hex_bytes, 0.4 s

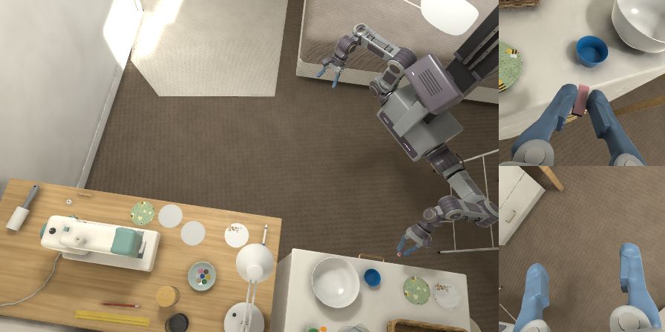R 389 1284 908, -30 87 -38, -72 5 69, 72. L 648 1348 160, -49 61 -63, -79 0 61, 10. Base. Camera 1570, 3 93 35, 100 -3 0

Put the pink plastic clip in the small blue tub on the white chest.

80080080080080080000092B87EBBF80664C803E63800800800
